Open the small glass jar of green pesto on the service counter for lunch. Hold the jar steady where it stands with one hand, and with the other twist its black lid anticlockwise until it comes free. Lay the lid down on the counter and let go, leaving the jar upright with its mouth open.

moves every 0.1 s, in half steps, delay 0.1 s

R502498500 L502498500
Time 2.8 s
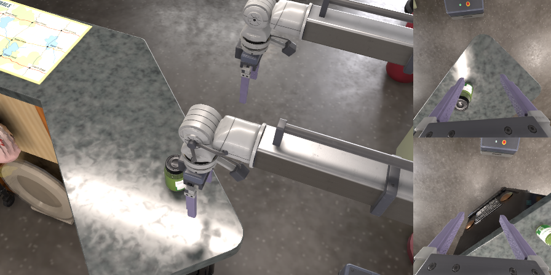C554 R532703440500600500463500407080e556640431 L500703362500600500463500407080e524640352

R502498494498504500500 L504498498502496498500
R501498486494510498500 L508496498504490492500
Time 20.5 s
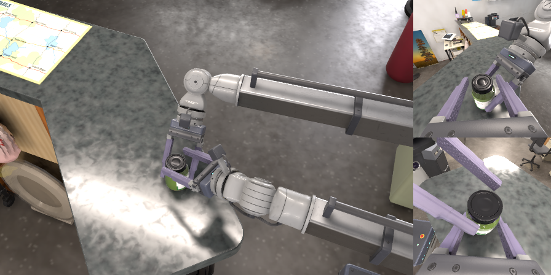C554 R486726386478570432405500531058e524682421 L485708389436540565571500570061e548682338

L506496502502540500500
L506496502502540500500
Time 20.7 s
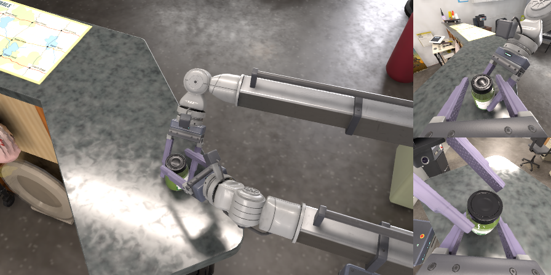C554 R486726386478570432405500531058e524682421 L486707389446540574581500559061e542682334

L506496502500540502500
L504496502500540502500
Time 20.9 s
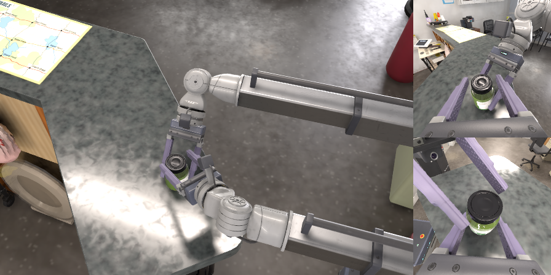C554 R486726386478570432405500531058e524682421 L486707389454540579587500550061e539682332

L504496502500540500500
L504498500500540500500
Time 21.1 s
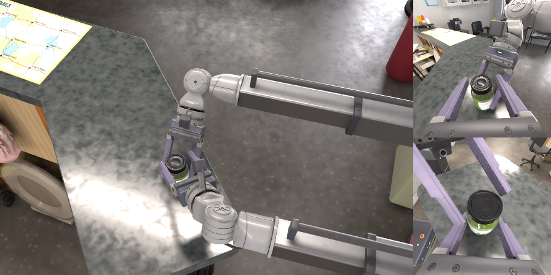C554 R486726386478570433405500531058e524682421 L486707390469540587594500533061e528682329

L506500500498540498500
L506504500498538498500
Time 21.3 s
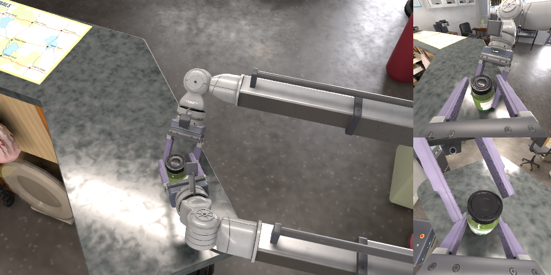C554 R486726386478570433405500531058e524682421 L486707390479540589597500523061e524682328

L506504500496536500500
L506504500496528500500
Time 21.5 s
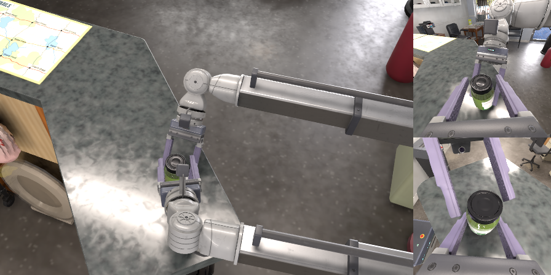C554 R486726386478570433405500531058e524682421 L487708389495541591600500505061e513682327

L504502500498518500500
hold
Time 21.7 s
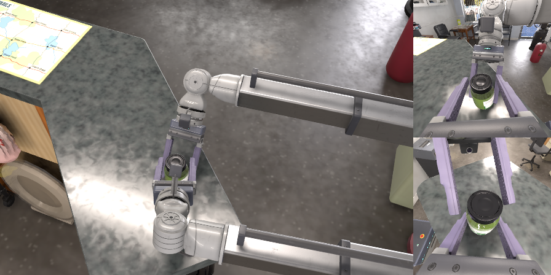C554 R486726386478570433405500531058e524682421 L487709389502542591600500497061e510682327

L504498500500502500500
hold
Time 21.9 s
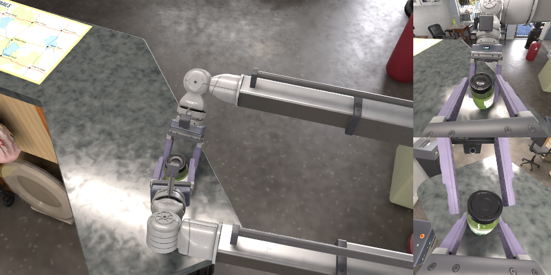C554 R486726386478570433405500531058e524682421 L487709389506543590600500494061e508682328

L502496500500500500460
L502496500500500500460
L502496500500500500460
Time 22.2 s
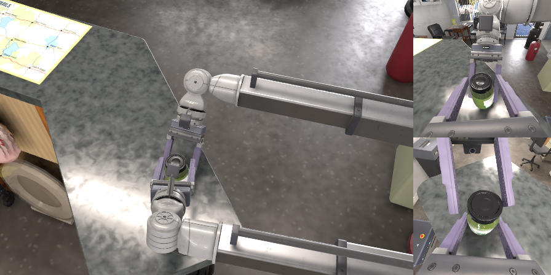C554 R486726386478570433405500531058e524682421 L487709389506543590600500493061e508682328

hold
hold
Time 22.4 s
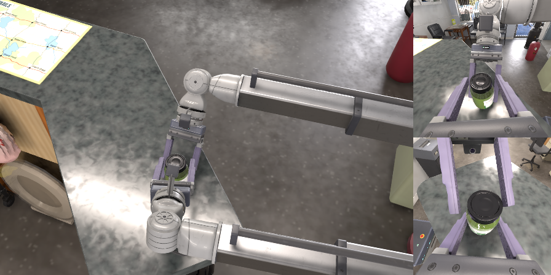C554 R486726386478570432405500531058e524682421 L487709389506543590600500493056e508682328

L506496500500500500460
L506498500500500500490
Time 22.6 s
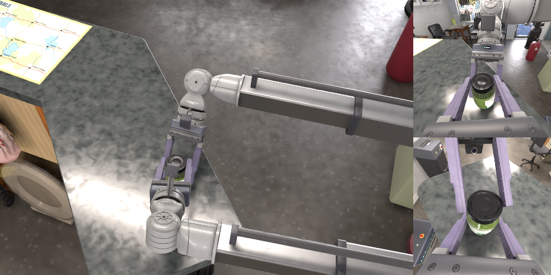C554 R486726386478570432405500531058e524682421 L487709389505543590600500494049e508682328

L506498502500500500490
L506498502500498500490
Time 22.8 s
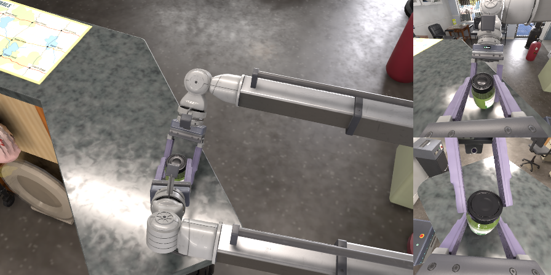C554 R486726386478570432405500531058e524682421 L487709389505543590600500494049e508682328

L506498500500494500500
L504498500500484500500
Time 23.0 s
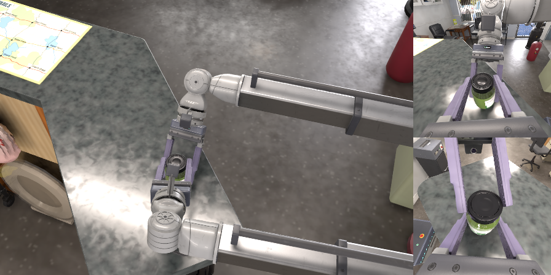C554 R486726386478570432405500531058e524682421 L487709389504543590600500495049e509682328

L504496500500472500500
L504496500500464500500
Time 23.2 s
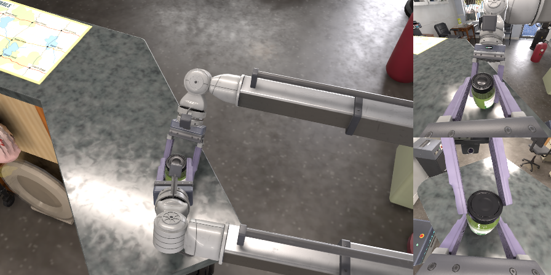C554 R486726386478570432405500531058e524682421 L486709389497543590600500503049e512682327

L504496500500462500500
L502498500500460500500
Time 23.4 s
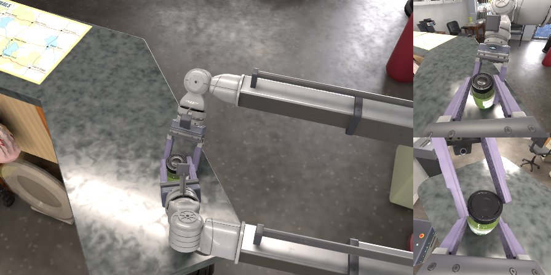C554 R486726386478570432405499531058e524682421 L486709389485543589599500517049e519682328

L502498500500460500500
L502498500500460500500
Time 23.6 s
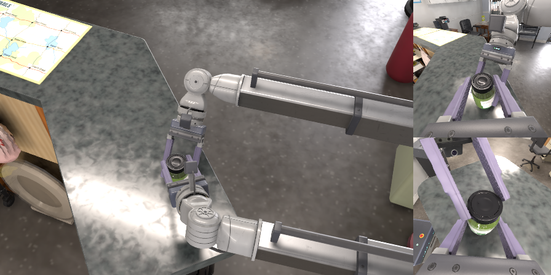C554 R486726386478570432405499531058e524682421 L486709389469542585594500535049e530682330

L504498498500462500500
L504498498500462500500
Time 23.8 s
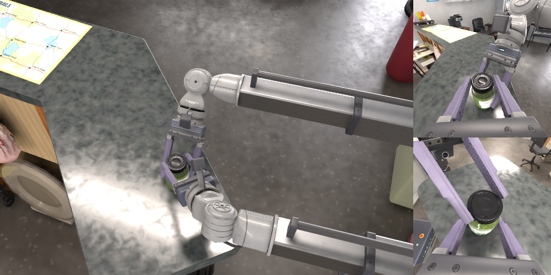C554 R486726386478570432405499531058e524682421 L486709389457542580588500548049e537682332

L502498498500460500500
L502498498500460500500
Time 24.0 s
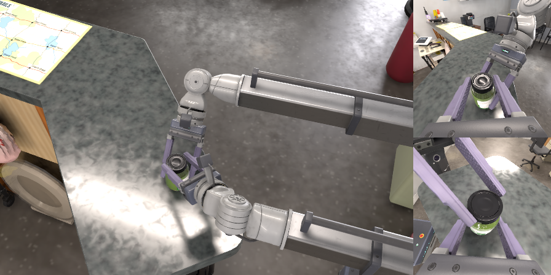C554 R486726386478570432405499531058e524682421 L486709389448542574582500557049e541682334

L504498498500462500500
L504498496500462500500
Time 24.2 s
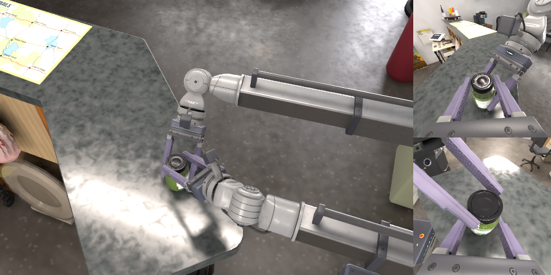C554 R486726386478570432405500531058e524682421 L485709389436542564570500571049e549682340

L504498496500460500500
L504498498500466500500
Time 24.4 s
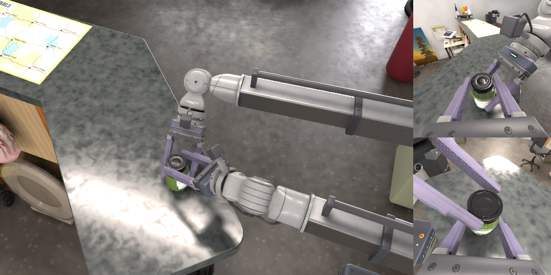C554 R486726386478570432405499531058e524682421 L485709389427542554559500581049e554682345

L504498498500478500500
L504498498500490500512
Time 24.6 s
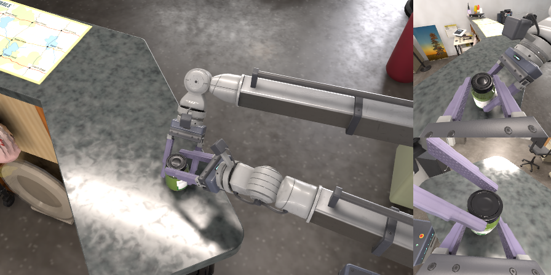C554 R486726386478570432405499531058e524682421 L485709389423542548553500585049e556682347

hold
hold
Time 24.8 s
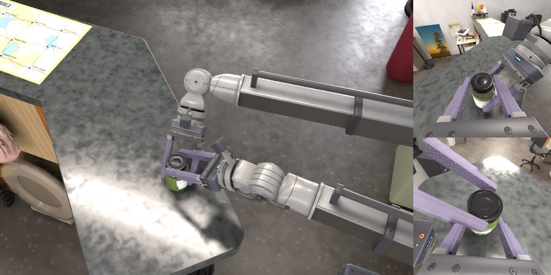C554 R486726386478570432405499531058e524682421 L485709388422542546551500586049e557682349

hold
hold
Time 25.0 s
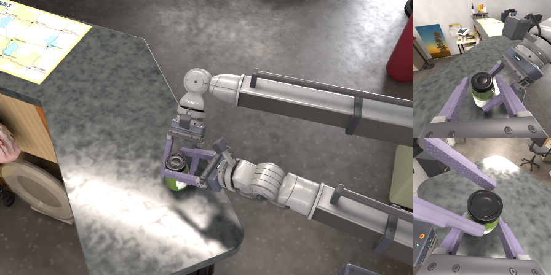C554 R486726386478570432405500531058e524682421 L485709388422542546551500586061e557682349

hold
L502494500500502502500
L502490500500506504500
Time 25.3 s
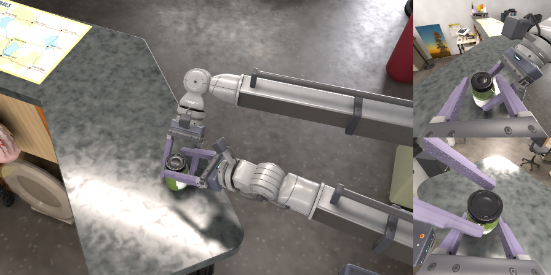C554 R486726386478570432405500531058e524682421 L485709388422542546551500586061e557682349

L502490500502516504500
L504490500502528502500
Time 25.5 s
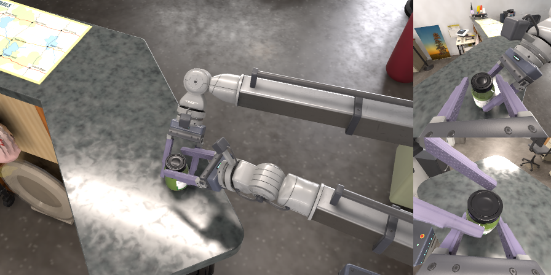C554 R486726386478570432405500531058e524682421 L485708389423541549554500584061e556682346

L504492502502536502500
L504492502502540502500
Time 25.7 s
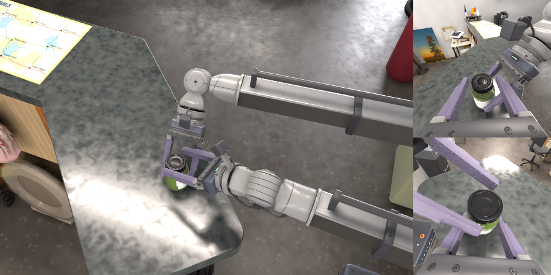C554 R486726386478570432405500531058e524682421 L485708388429540557563500578061e552682342

L504494504500540502500
L504496504500540502500
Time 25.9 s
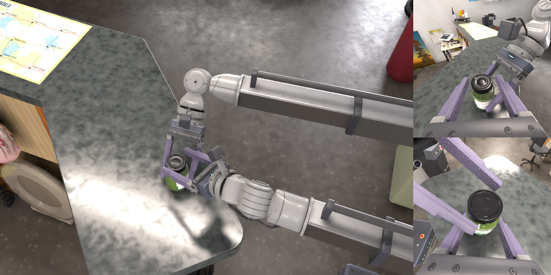C554 R486726386478570432405500531058e524682421 L486707389435540565571500570061e550682339

L506496502500540500500
L506496500502540500500
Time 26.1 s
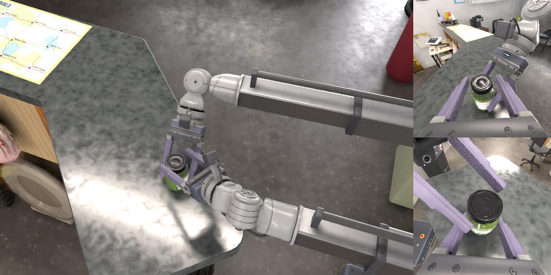C554 R486726386478570432405500531058e524682421 L486707389448540576583500556061e541682333

L506496502500540500500
L504496502500540500500
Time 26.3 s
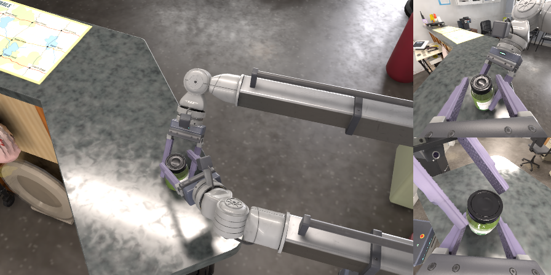C554 R486726386478570432405500531058e524682421 L486707389457540581588500547061e537682332

L504498500500540500500
L506500500498540500500
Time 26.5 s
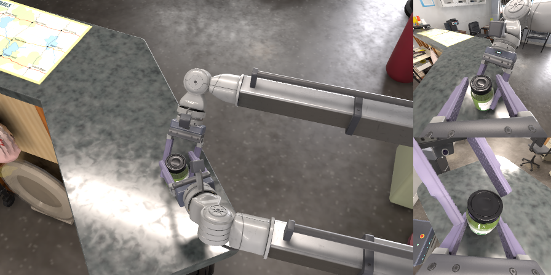C554 R486726386478570433405500531058e524682421 L486707389473540588595500530061e526682328

L506502500498540500500
L506504500498538500500
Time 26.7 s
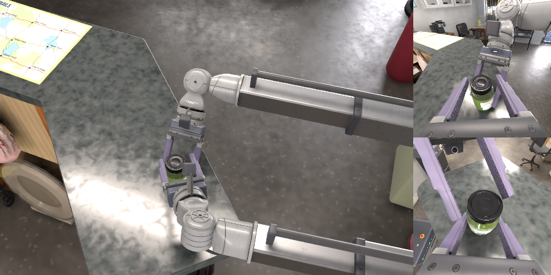C554 R486726386478570433405500531058e524682421 L487707390483540590598500519061e522682328

L506504500496532500500
L504502500498522500500
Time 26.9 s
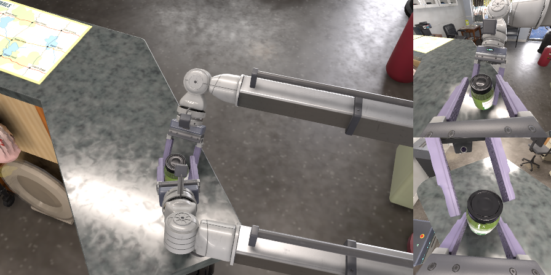C554 R486726386478570433405500531058e524682421 L487708389495541591600500505061e515682327

L504500500498512498500
hold
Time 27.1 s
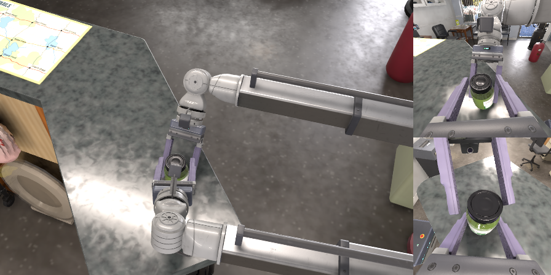C554 R486726386478570433405500531058e524682421 L487709389504542591600500495061e509682327

L504498500500502500500
hold
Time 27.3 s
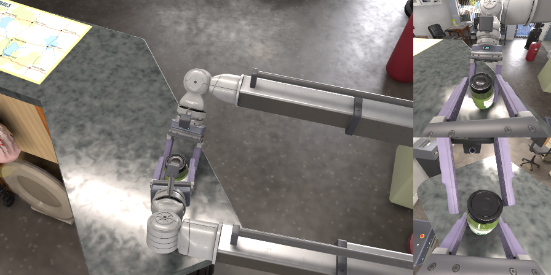C554 R486726386478570433405500531058e524682421 L487709389506542590600500494061e508682328

L502496500500500500460
L502496500500500500460
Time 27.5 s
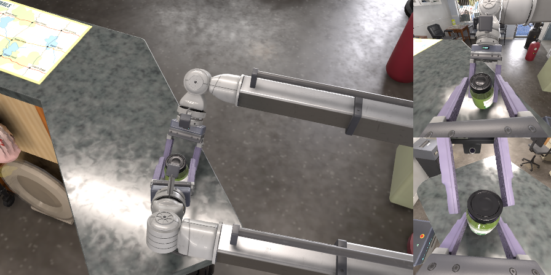C554 R486726386478570433405500531058e524682421 L487709389506542590600500493061e508682328

L502496500500500500460
L502496500500500500460
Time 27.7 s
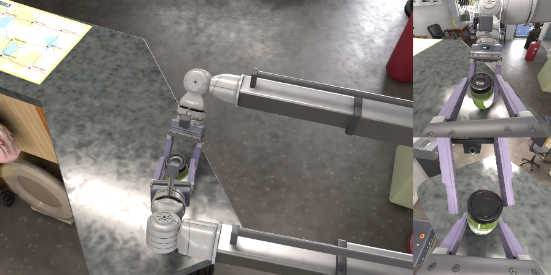C554 R486726386478570432405500531058e524682421 L487709389506542590600500493053e508682328

L506496502500500500460
L506496502500500500490
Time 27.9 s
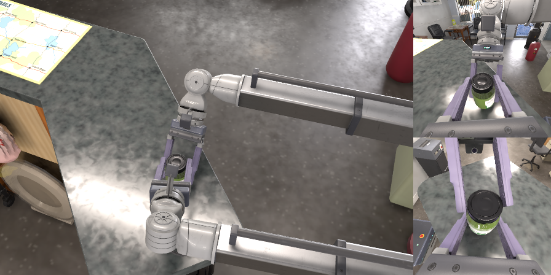C554 R486726386478570432405500531058e524682421 L487709389506542590600500493050e508682328

L506496500500498500490
L506496500500492500490
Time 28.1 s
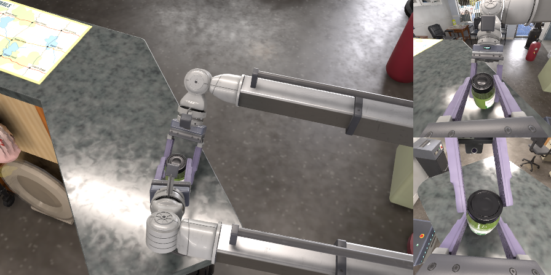C554 R486726386478570432405500531058e524682421 L487709389506542590600500494049e509682328

L506496500500484500500
L504496502500472500500
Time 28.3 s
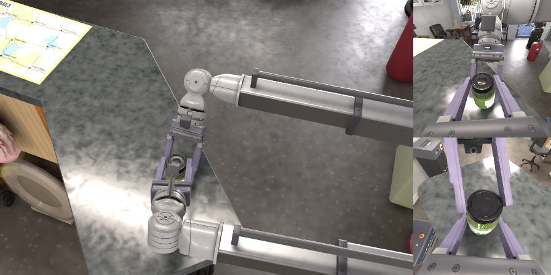C554 R486726386478570432405500531058e524682421 L487709389502542591600500498049e512682327

L504496502500464500500
L504496500500460500500
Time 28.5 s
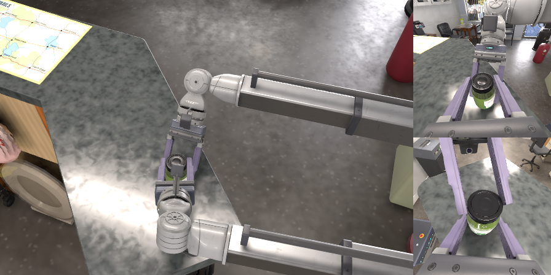C554 R486726386478570432405499531058e524682421 L486709389491542590600500510049e519682328

L504496500500460500500
L502498500500460500500
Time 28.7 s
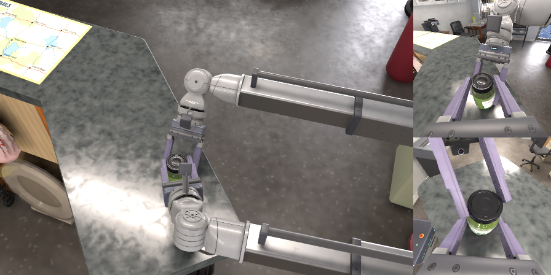C554 R486726386478570432405499531058e524682421 L486709389481542589598500520049e523682328

L502498498500462500500
L504498498500462500500
